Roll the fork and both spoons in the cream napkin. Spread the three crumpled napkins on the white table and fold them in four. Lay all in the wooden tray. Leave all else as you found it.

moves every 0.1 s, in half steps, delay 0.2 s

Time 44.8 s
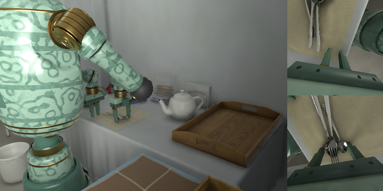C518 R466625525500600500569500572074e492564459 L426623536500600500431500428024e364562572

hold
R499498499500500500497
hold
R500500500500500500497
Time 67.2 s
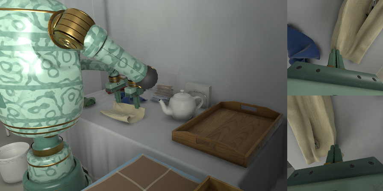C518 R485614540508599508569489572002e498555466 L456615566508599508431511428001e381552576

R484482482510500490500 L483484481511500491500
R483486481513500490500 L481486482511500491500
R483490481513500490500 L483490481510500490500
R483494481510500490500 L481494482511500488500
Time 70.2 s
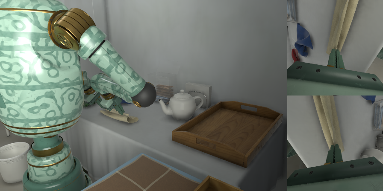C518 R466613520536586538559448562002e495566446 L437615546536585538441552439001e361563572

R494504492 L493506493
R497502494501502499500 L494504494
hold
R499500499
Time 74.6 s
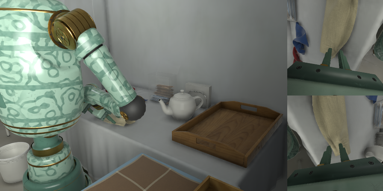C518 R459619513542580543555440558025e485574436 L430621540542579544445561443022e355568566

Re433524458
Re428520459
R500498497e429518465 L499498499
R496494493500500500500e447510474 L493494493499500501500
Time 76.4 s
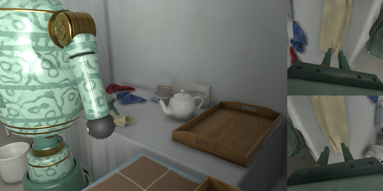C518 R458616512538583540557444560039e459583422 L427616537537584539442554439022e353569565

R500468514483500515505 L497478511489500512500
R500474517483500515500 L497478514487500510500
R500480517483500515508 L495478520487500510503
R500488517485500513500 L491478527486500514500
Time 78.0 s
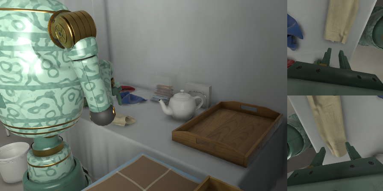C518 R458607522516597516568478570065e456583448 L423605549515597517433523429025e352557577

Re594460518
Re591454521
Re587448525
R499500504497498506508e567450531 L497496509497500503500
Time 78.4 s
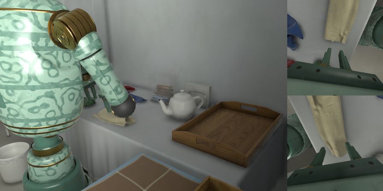C518 R458607522516597516568478570065e475577451 L423605549515597517433523429025e352557577

R496500516490498510500e532468536 L489486526489500509500
R495498526486500514507 L484480540485500513503
R494496530485500516500 L484478543485500513500
R495496528488500513507 L485480539486500514500
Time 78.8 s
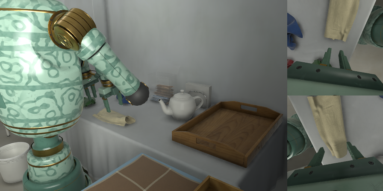C518 R457607524512599511568484571080e488568457 L421603553511599512432516428025e352555579

R498498523490500510500 L487482531488500513500
R498498517492500509508 L489486526490500510500
R496498513494500506500 L492490517493500504500
R497498509497500503500 L495494511497500503500
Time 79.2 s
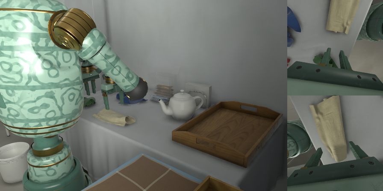C518 R457607530503600502569497572095e487565465 L418599561502600502431503428028e350548584

L499498504499500501503
hold
hold
hold
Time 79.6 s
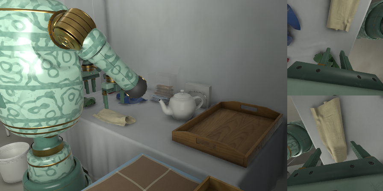C518 R456607531500600500569500572095e487564467 L418598563500600500431499428031e349546585

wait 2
R503506500500500500497
R506514503
R507524504500500500497
R507530507
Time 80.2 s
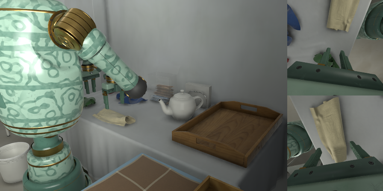C518 R457608531500600500569500572092e487564467 L418598563500600500431499428031e349546585

R507530507500500500497
R507530504
R504528501501500501496
R501526501
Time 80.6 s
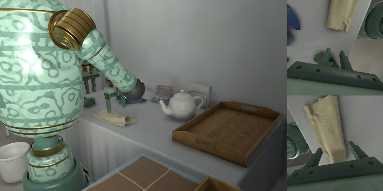C518 R458614533500600499569500572086e485566466 L418598563500600500431499428031e349546585

R500526500
R500526500
R500522500
R500518500
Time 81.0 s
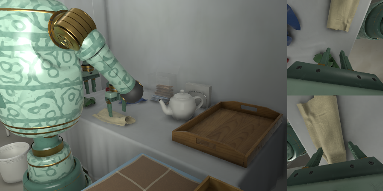C518 R459620533500600500569500572082e483568465 L418598563500600500431499428031e349546585

R500514500
R500510500
hold
hold
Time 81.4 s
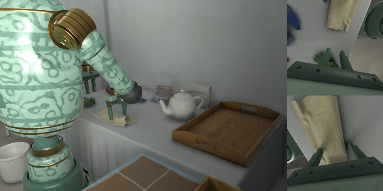C518 R459624533500600500569500572082e482569465 L418598563500600500431499428031e349546585

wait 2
R499500499500500500497
hold
R500500500500500500497
hold
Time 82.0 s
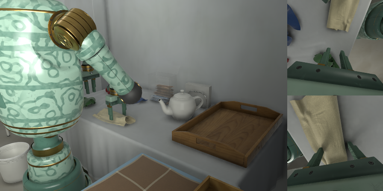C518 R459624533500600500569500572079e481569465 L418598563500600500431499428031e349546585

R500498500500500500496
hold
hold
R499500499501500499497
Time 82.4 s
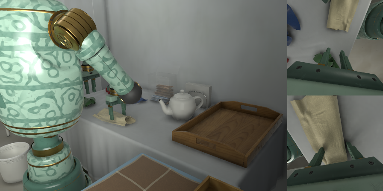C518 R459624533500600500569500572072e481569465 L418598563500600500431499428031e349546585

hold
R501500499500500500497
hold
R500498500500500500497
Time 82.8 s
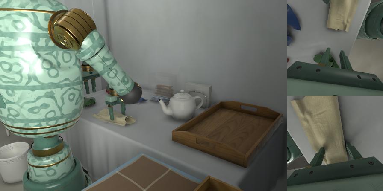C518 R459624533500600500569499572066e481569464 L418598563500600500431499428031e349546585

hold
hold
R500500500500500500497
hold
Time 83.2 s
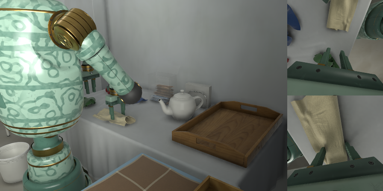C518 R459624533500600500569500572063e482569465 L418598563500600500431499428031e349546585

R499500499500500500497
R499498499
R500498500500500500497
hold
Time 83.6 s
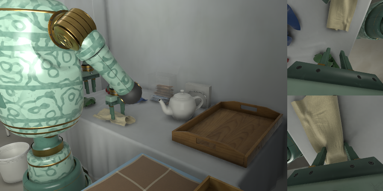C518 R459624533500600500569500572057e481569465 L418598563500600500431499428031e349546585

R500500500500500500497
hold
R499500499500500500497
hold
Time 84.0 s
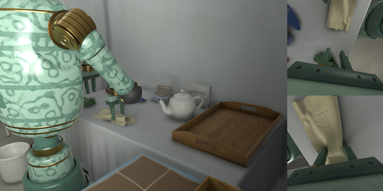C518 R459624533500600500569500572051e481569465 L418598563500600500431499428031e349546585

R499498499500500500497
hold
R500500500500500500497
hold
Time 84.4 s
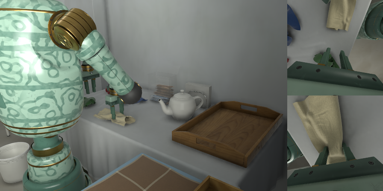C518 R459624533500600500569500572045e481569465 L418598563500600500431499428031e349546585

R500500500500500500497
hold
R501498499500500500497
hold
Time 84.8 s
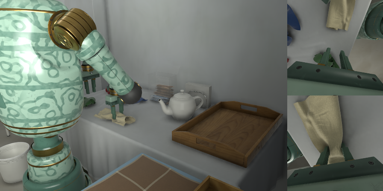C518 R459624533500600500569500572039e481569465 L418598563500600500431499428031e349546585

R500498500500500500497
hold
R499500499500500500497
hold
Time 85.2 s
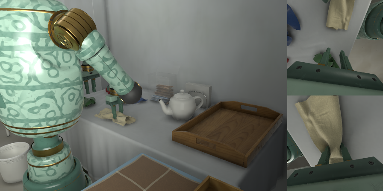C518 R459624533500600500569500572033e482569465 L418598563500600500431499428031e349546585

R500500500500500500497
hold
R500500500500500500497
hold
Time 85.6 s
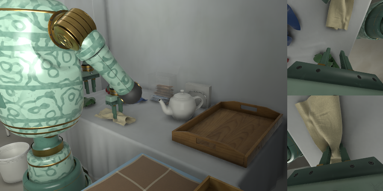C518 R459624533500600500569500572027e481569465 L418598563500600500431499428031e349546585

R499498499500500500497
hold
R500500500500500500497
hold
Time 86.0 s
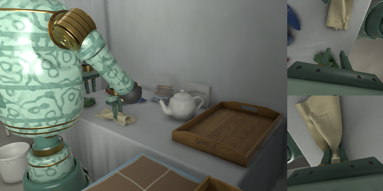C518 R459624533500600500569500572021e481569465 L418598563500600500431499428031e349546585

hold
R500498500501500499497
hold
R500500497500500500497
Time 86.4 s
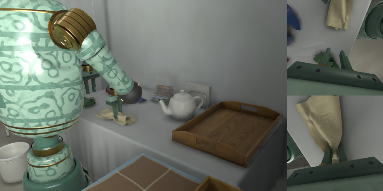C518 R459624533500600500569500572016e481569465 L418598563500600500431499428031e349546585

hold
R499500499500500500497
hold
R500500500
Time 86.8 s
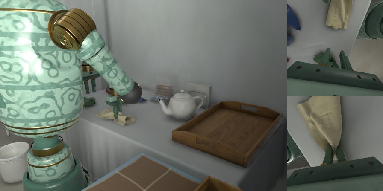C518 R459624533500600500569500572011e482569465 L418598563500600500431499428031e349546585

R500500500500500500497
hold
hold
hold
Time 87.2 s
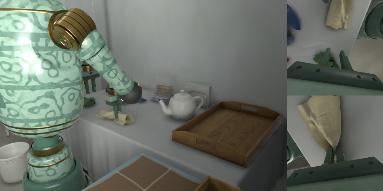C518 R459624533500600500569500572009e482569465 L418598563500600500431500428031e349546585

R499500499500500500497
hold
hold
hold
hold
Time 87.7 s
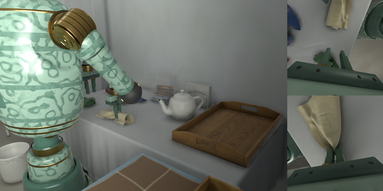C518 R459624533500600500569499572007e481569465 L418598563500600500431499428031e349546585

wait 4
R501496499
R501490499501500499500
R503482497503500497500
R503474494504500496500
R503468494506500494500e505500491
R504466496506500494500
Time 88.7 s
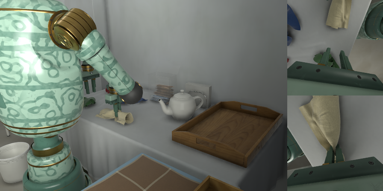C518 R459622533502600502569498572006e482569464 L418598563500600500431499428031e349546585

R504468496506500494500
R504470493506500494500
R504476493507500493500
R505482491507500493500 L499498499
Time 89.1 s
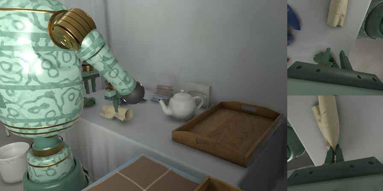C518 R460615532506600506569491572006e484568462 L418598563500600500431499428031e349546585

R507488490507500493500
R511492486507500493500
R517496480508500491500
R519496474510500490500
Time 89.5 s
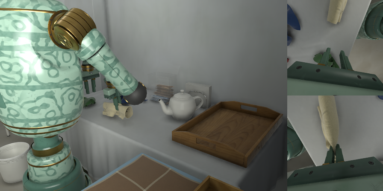C518 R462611530511599512568484571006e486568460 L418598563500600500431499428031e349546585

R523496470513500490500
R528496465513500490500
R530498460511500488500
R533496457512500487500
